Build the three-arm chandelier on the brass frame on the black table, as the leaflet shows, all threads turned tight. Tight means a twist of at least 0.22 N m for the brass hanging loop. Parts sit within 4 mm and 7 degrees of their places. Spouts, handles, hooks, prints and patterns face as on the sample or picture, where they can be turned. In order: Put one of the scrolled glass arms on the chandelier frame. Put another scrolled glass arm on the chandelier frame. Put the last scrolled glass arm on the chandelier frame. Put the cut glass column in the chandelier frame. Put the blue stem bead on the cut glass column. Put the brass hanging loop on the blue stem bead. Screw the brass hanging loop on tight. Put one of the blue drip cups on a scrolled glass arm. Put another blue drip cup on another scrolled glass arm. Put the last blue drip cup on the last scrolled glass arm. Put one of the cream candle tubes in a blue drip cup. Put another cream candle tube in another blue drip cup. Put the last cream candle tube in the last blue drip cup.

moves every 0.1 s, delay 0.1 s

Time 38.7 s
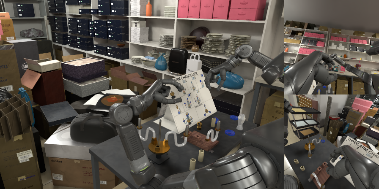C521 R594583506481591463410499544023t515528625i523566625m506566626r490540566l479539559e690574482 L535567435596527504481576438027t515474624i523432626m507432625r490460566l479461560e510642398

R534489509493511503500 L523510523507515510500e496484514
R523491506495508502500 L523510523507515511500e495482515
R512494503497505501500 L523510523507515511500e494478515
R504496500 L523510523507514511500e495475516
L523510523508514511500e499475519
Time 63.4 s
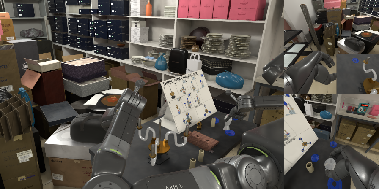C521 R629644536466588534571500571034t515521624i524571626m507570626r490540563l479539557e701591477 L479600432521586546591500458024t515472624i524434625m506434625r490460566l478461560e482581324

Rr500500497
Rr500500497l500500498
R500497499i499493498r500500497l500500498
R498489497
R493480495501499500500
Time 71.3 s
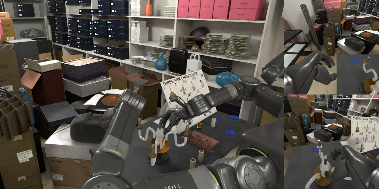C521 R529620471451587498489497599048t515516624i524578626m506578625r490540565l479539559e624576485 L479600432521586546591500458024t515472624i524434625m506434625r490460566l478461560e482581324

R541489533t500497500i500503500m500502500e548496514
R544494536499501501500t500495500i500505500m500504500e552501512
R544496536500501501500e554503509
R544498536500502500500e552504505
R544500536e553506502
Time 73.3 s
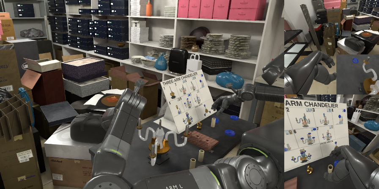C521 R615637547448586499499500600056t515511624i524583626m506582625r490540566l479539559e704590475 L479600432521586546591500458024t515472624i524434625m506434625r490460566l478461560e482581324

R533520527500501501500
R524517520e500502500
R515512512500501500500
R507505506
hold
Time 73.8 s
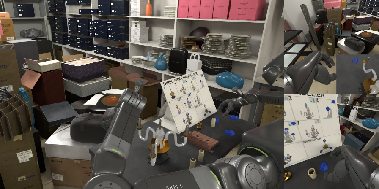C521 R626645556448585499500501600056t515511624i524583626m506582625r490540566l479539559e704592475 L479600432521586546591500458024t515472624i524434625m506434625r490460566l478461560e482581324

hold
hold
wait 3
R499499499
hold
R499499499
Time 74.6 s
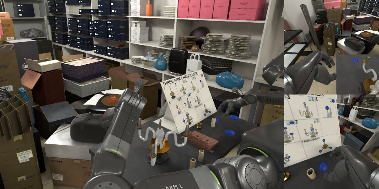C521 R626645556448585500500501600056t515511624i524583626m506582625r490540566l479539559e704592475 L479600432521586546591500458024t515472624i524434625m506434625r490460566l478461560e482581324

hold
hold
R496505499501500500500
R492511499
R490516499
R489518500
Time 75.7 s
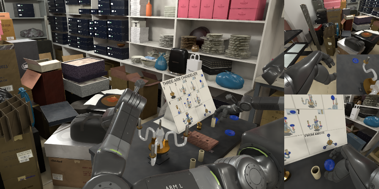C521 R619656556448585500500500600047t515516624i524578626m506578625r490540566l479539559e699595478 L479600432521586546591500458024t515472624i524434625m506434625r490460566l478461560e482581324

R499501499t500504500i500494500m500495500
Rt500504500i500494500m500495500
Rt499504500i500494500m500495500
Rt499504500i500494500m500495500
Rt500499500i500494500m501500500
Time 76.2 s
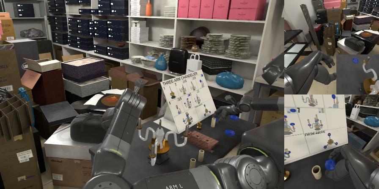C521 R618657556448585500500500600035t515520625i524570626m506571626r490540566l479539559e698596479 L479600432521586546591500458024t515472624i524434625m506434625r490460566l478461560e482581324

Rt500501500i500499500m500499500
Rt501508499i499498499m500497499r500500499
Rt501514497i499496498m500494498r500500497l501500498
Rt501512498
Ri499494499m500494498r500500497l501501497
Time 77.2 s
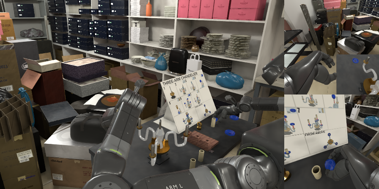C521 R618657556448585500500500600033t515521624i524568626m506570625r490540560l479539554e698596479 L479600432521586546591500458024t515472624i524434625m506434625r490460566l478461560e482581324

R498476497t501513497r500501497l500501498
R494463493m500493498l500501498
R490454489e504485498
R484451485t502515497i499492498r499501499l500501499e502483499
R480453481
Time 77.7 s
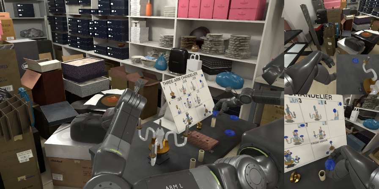C521 R614638552448585500500500600033t515521624i524568626m506570625r490541557l478541551e700590477 L479600432521586546591500458024t515472624i524434625m506434625r490460566l478461560e482581324

R475458476m500492498r499501499
R471463472r500501499
R467469469
R464474467e484488509
R462479465e482489510
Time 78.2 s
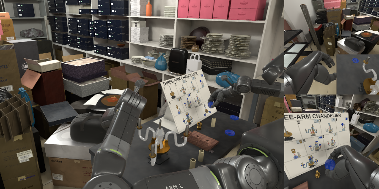C521 R598621538448585501500500600033t515521624i524568625m506570625r490543556l478542551e696584480 L479600432521586546591500458024t515472624i524434625m506434625r490460566l478461560e482581324

R462484465e479491511
R461486464e475491512
R461486463e471488512
R461487463e467488512
R461487464e464488511
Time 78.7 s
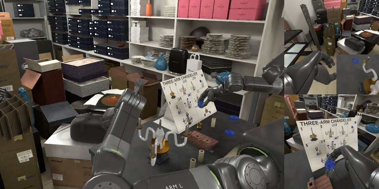C521 R578613519448585501500500600033t515521624i524568625m506570625r490543556l478542551e682579486 L479600432521586546591500458024t515472624i524434625m506434625r490460566l478461560e482581324

R461487464e460489510
R461486463e460487508
R462488463e455485505
R462486464e454484502
R462486464e454486500
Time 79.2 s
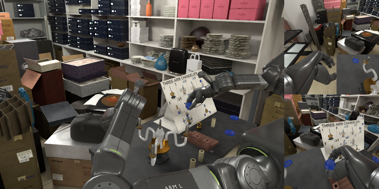C521 R557607500448586501500500600033t515521624i524568625m506570625r490543556l478542551e660571489 L479600432521586546591500458024t515472624i524434625m506434625r490460566l478461560e482581324

R462487464e453487497
R462488464e452488494
R462487464e452486490
R462490463e451489487
R462491464e452491484
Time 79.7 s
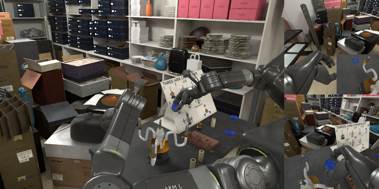C521 R536601481448586500500500600033t515521624i524568625m506570625r490543556l478542551e634565485 L478600432521586546591500458024t515472624i524434625m506434625r490460566l478461560e482581324

R464495466e454493482
R468500469e459497482
R478505478e471501487
R486506486
R495503494
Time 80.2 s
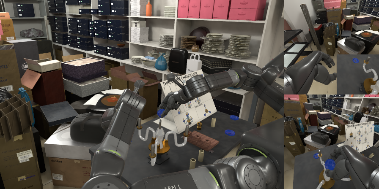C521 R521602467448586500500500600033t515521624i524568625m506570625r490543556l478542551e616563478 L478600432521586546591500458024t515472624i524434625m506434625r490460566l478461560e482581324

hold
hold
R501499499
hold
hold
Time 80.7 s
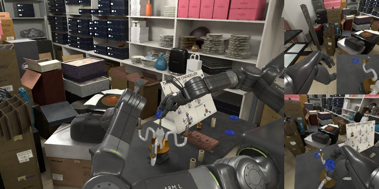C521 R521603466448585500500500600033t515521624i524568625m506570625r490543556l478542551e616564477 L479600432521586546591500458024t515472624i524434625m506434625r490460566l478461560e482581324

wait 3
R503498500
hold
hold
R502499500
hold
hold
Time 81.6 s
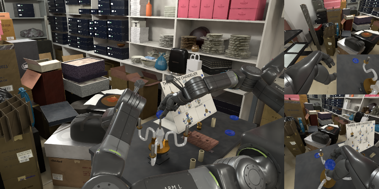C521 R521603466448585500500500600033t515521624i524568625m506570625r490543556l478542551e616564478 L479600432521586546591500458024t515472624i524434625m506434625r490460566l478461560e482581324

R501499500500500498500
R501500500500500496500
R501501499
R502502499
R502504500
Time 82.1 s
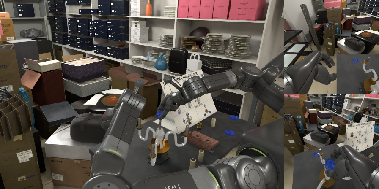C521 R521604466451587500500500600033t515521624i524568625m506570625r490543556l478542551e615564477 L478600432521586546591500458024t515472624i524434625m506434625r490460566l478461560e482581324

R502505500
R501511500
R501516500
R501520500
R502520500e498507501
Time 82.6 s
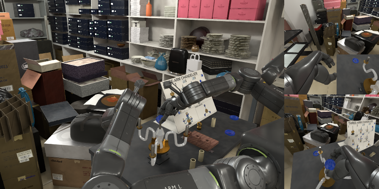C521 R521611467451587500500500600033t515521624i524568625m506570625r490543556l478542551e614568478 L479600432521586546591500458024t515472624i524434625m506434625r490460566l478461560e482581324

R502515499e498504500
R502509499t500515497e498504500
R501505499
hold
hold
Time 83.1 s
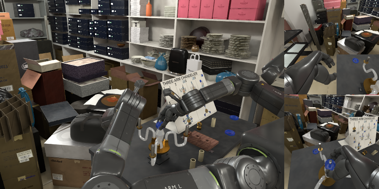C521 R521616466451587500500500600033t515521624i524568625m506570625r490543556l478542551e614570478 L479600432521586546591500458024t515472624i524434625m506434625r490460566l478461560e482581324

hold
R502499500t500508499i500496499m500496499
Rt501500500i500499500m500499500
R501500500t500499500i500501500m500501500
Rt500499500i500502500m500502500
Rt500499500i500503500m500503500
Rt500498500i500503500m500503500
Rt500493500i500509500m500508500r500500503l500500502
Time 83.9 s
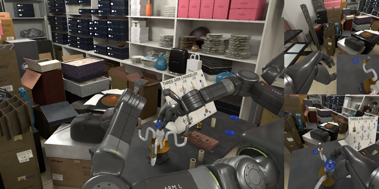C521 R521616467451587500500500600039t515519624i524571626m506573626r490543556l478542551e614570478 L479600432521586546591500458024t515472624i524434625m506434625r490460566l478461560e482581324

Rt500495500r500499504l500499503
Rt500497500m500504500r500498507l501498506
hold
R503497500r500500504l500500503
R507490500r500500502l500500502
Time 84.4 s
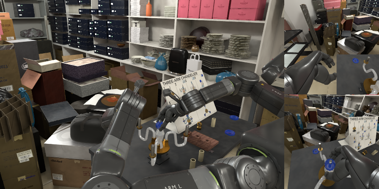C521 R521616467451587500500500600051t515514624i524579626m506579626r490541564l478540557e614570478 L479600432521586546591500458024t515472624i524434625m506434625r490460566l478461560e482581324

R512484501r500500502l500500502
R520486510501499498500
R527493521500498496500r500500501
R533501531500497495500e536499515
R536506537500496494500t500503500i500497500m500498500e540502515
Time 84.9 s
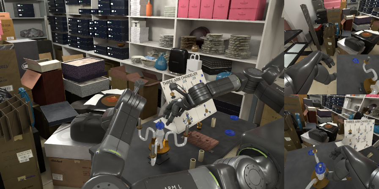C521 R534613477456590499497499600051t515514624i524579626m506579626r490541565l478540559e626567483 L479600432521586546591500458024t515472624i524434625m506434625r490460566l478461560e482581324

R537508539500496492500t500504500i499498500m500497500e540503513
R536510539500495492500t500502500i500498500m500498500e539506511
R536511539501495492500t500504499i500497499m500497499e539507509
R536512539501496493500t500501500i500499500m500500499e538508507
R536513538501496493500t500499500e534506504
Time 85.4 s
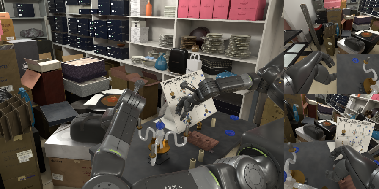C521 R551618495468595497489499599042t515518624i524576625m506576625r490541565l478540559e647571489 L479600432521586546591500458024t515472624i524434625m506434625r490460566l478461560e482581324

R535515538501496493500t500498500i500501500m500501500
R535516539501496493500t500499500
R535518538501496493500
R534518537502496493500e526507499
R534520537502496493500
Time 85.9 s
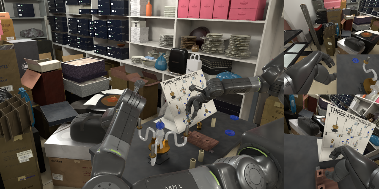C521 R569628516481598497481500598045t515517624i524577625m506577625r490541565l478540559e663575490 L479600432521586546591500458024t515472624i524434625m506434625r490460566l478461560e482581324

R533521536502496493500
R533524535501496494500
R530524533501497495500
R526524528501498496500
R519520520501499497500e508506499
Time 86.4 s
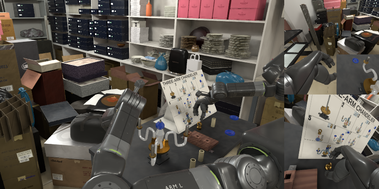C521 R585641534492600498475500597045t515517624i524577625m506577625r490541565l478540559e672582489 L479600432521586546591500458024t515472624i524434625m506434625r490460566l478461560e482581324

R512514512
R506506505
R502501501501500500500
R501499499
hold
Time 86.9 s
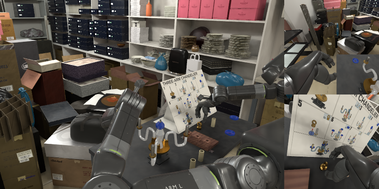C521 R588645537493600499475499597045t515517624i524577625m506577625r490541565l478540559e673583489 L479600432521586546591500458024t515472624i524434625m506434625r490460566l478461560e482581324

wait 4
R500499499
hold
hold
hold
R500507499
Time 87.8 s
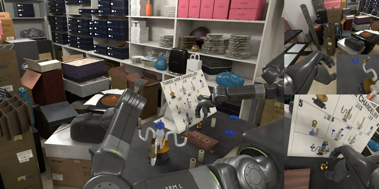C521 R588645537493600499475499597045t515517624i524577625m506577625r490541565l478540559e672583489 L479600432521586546591500458024t515472624i524434625m506434625r490460566l478461560e482581324

R499515499499499500500
R499521499
R499521499
R500519498
R500516499t500503500i500498500m500498500
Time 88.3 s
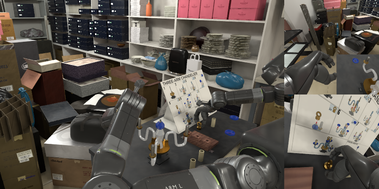C521 R587655537493600498474500597045t515517624i524577625m506577625r490541565l478540559e671588490 L479600432521586546591500458024t515472624i524434625m506434625r490460566l478461560e482581324

R500510500t500505500i500496500m500496500
R500507499t500505500i500496500m500496500
R501503499t500504500i500496500m500496500
R501502499t500504500i500496500m500496500
Rt500504500i500496500m500496500
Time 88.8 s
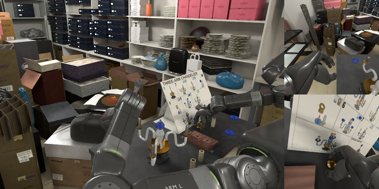C521 R587659536493600498474500597033t515523624i524571625m506571625r490541565l478540559e670590490 L479600432521586546591500458024t515472624i524434625m506434625r490460566l478461560e482581324

Rt500504500i500496500m500496500
Rt500504500i500496500m500496500
Rt500504500i500496500m500496500
Rt500504500i500496500m500496500
Rt500504500i500496500m500496500
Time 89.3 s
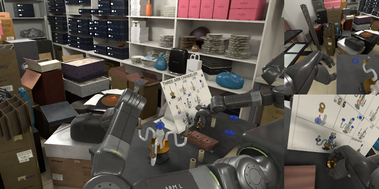C521 R587659536493600498474500597022t515528624i524565625m506565625r490541565l478540559e670590490 L479600432521586546591500458024t515472624i524434625m506434625r490460566l478461560e482581324

Rt500499500i500496500m500501500
Rt500501500i499500500m500499500
R501499500t500507498i499499499m500497499
Rt501513497i499497499m500495498r500500497l501500498
Rt501510497
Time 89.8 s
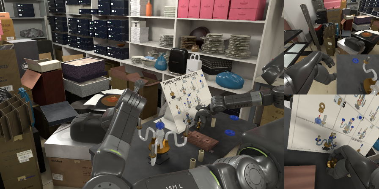C521 R587659537493600498474500597020t515529624i523564625m507565625r490541565l478540559e670590490 L479600432521586546591500458024t515472624i524434625m506434625r490460566l478461560e482581324

Rt500510498i500495499m500495498r500500497l501500497
R500497499t500509498r500500497e498495500
R499488497l500500498
R495478494r500500497l500500498
R486471484
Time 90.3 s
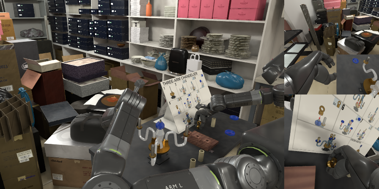C521 R586655535493600498474500597019t515530624i524563625m507565625r490541560l479540555e670587490 L479600432521586546591500458024t515472624i524434625m506434625r490460566l478461560e482581324

R477466475t501510497m499494498r500501497l500501498
R470465468t501512497l500501498e480482502
R468467466t501513496i499494498m499493497r500501498l500501498e475482502
R467469464t501513496r500501498l500501498e471482501
R467471465e469484500
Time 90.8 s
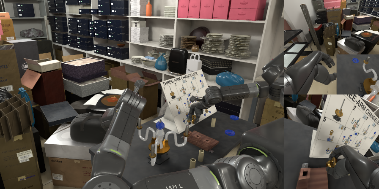C521 R571638520493600498474500597018t515530624i524563625m506564625r490542557l478541552e660579491 L479600432521586546591500458024t515472624i524434625m506434625r490460566l478461560e482581324

R467470464500500500500m500493498r499501499e467483498
R467471464e466483496
R467471464e464483494
R467472464e464483492
R467472465
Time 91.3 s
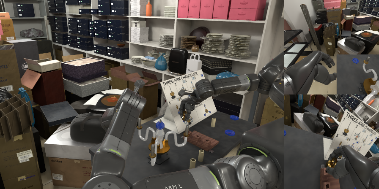C521 R553624501493600498474500597018t515530624i524563625m506564625r490542556l478542551e641570488 L479600432521586546591500458024t515472624i524434625m506434625r490460566l478461560e482581324

R467470465
R467471464
R467471464e461483481
R467473464e461484478
R467474464e461484475
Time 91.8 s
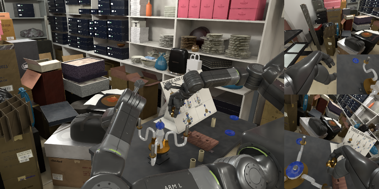C521 R534608482493600498474500597018t515530624i524563625m506564625r490542556l478542551e622561479 L479600432521586546591500458024t515472624i524434625m506434625r490460566l478461560e482580324

R468481465
R470484468
R478495475
R486502483
R495503492
